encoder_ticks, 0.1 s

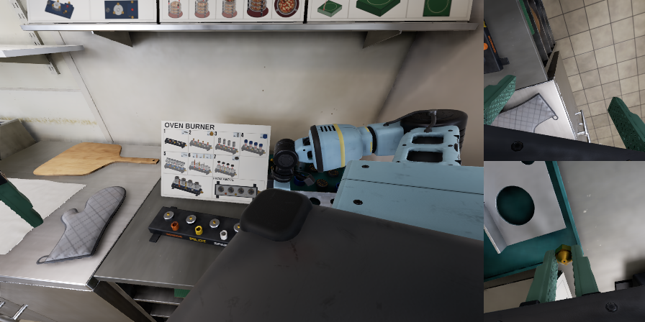R joints 89 105 -93 127 81 -71 -3, 258 -495 45, -1 0 -100, -44 90 0, 18. L joints 143 16 -99 90 -57 91 -108, 431 31 341, 0 0 -100, 0 100 0, 110. Torso joints 472. Base. Head -55 36. Camera 120 -72 537, 46 -66 -59, -82 -57 0
3066,3246,990,3493,2974,1240,2013,18,3671,2228,918,3072,1403,3086,816,110,472,0,0,2048,1422,2458

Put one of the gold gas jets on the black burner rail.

3078,3239,1044,3531,3000,1181,1923,0,3670,2228,918,3071,1402,3086,816,110,472,0,0,2048,1423,2458
